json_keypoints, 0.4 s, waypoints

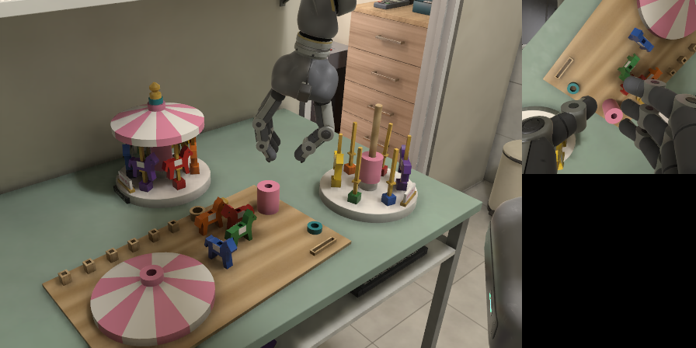R 501 -212 225, 17 7 -98, 97 18 18, 29, tips 0 -27 176, 30 25 178, 0 25 179, -30 25 178. Base. Camera 273 569 635, 29 -82 -50, -94 -34 1
{"arm": {"points": [479.9, -220.8, 343.3, 477.1, -216.8, 220.9, 524.5, -207.7, 230.0], "thumb": [0.0, -27.1, 176.2], "index": [30.3, 25.4, 178.2], "middle": [0.0, 25.3, 178.5], "ring": [-30.3, 25.2, 178.1]}, "base": [0.0, 0.0, 0.000]}

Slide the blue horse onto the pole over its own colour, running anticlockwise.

{"arm": {"points": [505.1, -161.9, 300.4, 518.1, -174.1, 179.2, 553.3, -140.8, 189.8], "thumb": [0.0, -27.2, 176.2], "index": [30.3, 24.6, 178.2], "middle": [0.0, 25.2, 178.5], "ring": [-30.3, 25.6, 178.1]}, "base": [0.3, 0.0, 0.001]}
